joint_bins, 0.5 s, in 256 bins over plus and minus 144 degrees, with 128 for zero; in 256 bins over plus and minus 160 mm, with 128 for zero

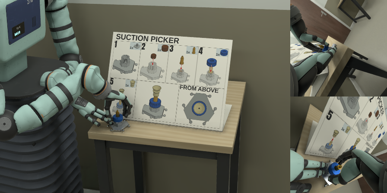R joints 31 22 -42 110 54 -86 31, 408 -4 43, 1 0 -100, 62 79 1, 41, tips 13 13 105, 20 67 106, 6 67 106. L joints 14 6 -66 108 6 -123 102, 305 6 -15, 10 24 -97, -99 -2 -11, 25, tips 47 -87 63, 23 -121 81, 4 -129 85. Torso joints 248. Base. Camera 1040 -1273 827, -34 82 -45, 93 36 -5

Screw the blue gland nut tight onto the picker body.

139 132 125 115 162 129 85 130 128 128 128 128 128 128 128 128 128 128 128 128 128 128 128 128 33 128 128 128 128 128 128 128 128 129 128 128 128 128
